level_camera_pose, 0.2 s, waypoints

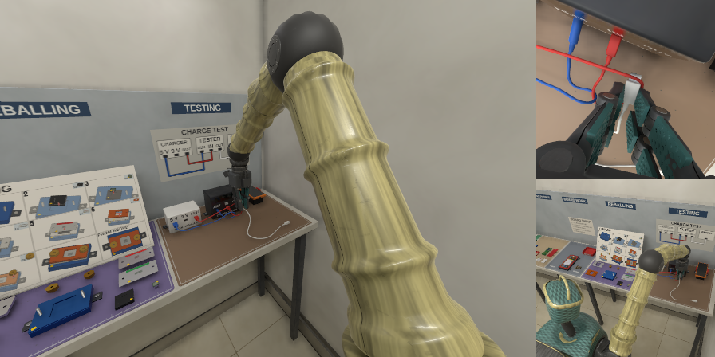R -113 399 739, 0 100 -1, 76 1 65, 15. Base. Camera 475, 0 36 93, 100 0 0
R472600435500600499576501565015 B500500500

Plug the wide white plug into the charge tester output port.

R472604439500600500581500558000
